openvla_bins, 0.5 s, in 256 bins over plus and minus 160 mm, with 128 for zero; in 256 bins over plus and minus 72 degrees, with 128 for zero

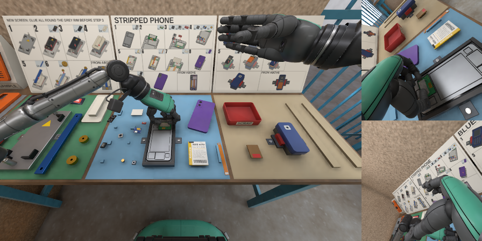R 99 -175 256, -100 1 1, 1 -70 71, 96, tips 15 -12 123, 21 106 124, 4 106 125, -13 107 122, -28 104 102. L -57 12 473, 0 64 77, -100 -1 1, 10, tips 18 -30 106, 18 -65 108, 6 -44 74, -10 -40 66, -22 -39 60. Base. Head 0 38. Camera 1220, 0 -64 -77

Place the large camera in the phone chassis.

128 128 128 128 128 128 255 128 128 128 128 128 128 128 128 128 128 128 128 128 128 128 105 124 116 128 126 125 26 128 128 128 128 128 128 128 128 128 128 128 128 128 128 128 128 128 128 128 128
